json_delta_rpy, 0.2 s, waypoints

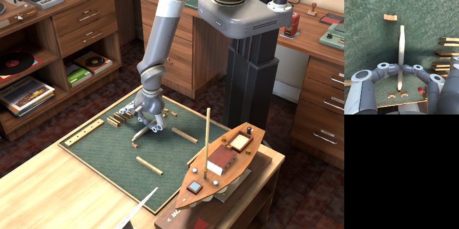R 497 151 847, 6 -13 -99, 39 -91 14, 5, tips 0 -17 158, 30 121 160, 0 11 160, -30 123 159. Base. Camera 888 1158 1806, -34 -69 -64, -89 46 -2

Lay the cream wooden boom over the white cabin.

{"arm": {"position": {"x": -2.0, "y": 7.3, "z": 19.6}, "rotation": {"roll": 0.2, "pitch": 0.4, "yaw": 2.3}, "grip": 0.00, "thumb": {"thumb_x": 0.0, "thumb_y": 4.0, "thumb_z": -1.5}, "index": {"index_x": 0.0, "index_y": -7.8, "index_z": 5.9}, "middle": {"middle_x": 0.0, "middle_y": -5.5, "middle_z": -2.5}, "ring": {"ring_x": 0.0, "ring_y": -7.6, "ring_z": 6.0}}, "base": {"forward": 0.0, "left": 0.1, "turn_left": 0.0}}
